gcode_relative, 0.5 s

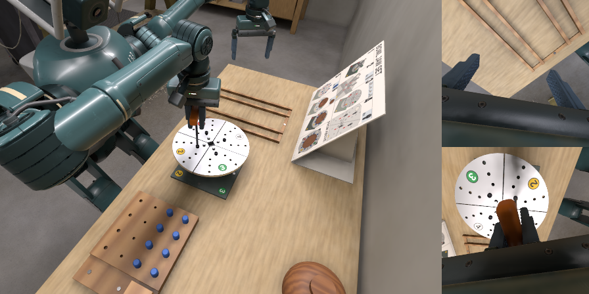R 371 -32 197, 1 1 -100, -94 -33 -1, 17. L 380 349 203, 0 1 -100, -84 -54 -1, 106. Base. Camera 592 -429 617, -24 62 -75, 91 40 5

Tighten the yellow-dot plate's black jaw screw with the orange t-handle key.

T1 G91 G1 X1.0 Y0.8 Z-1.0 A-0.4 B-0.1 C58.0 S0.0
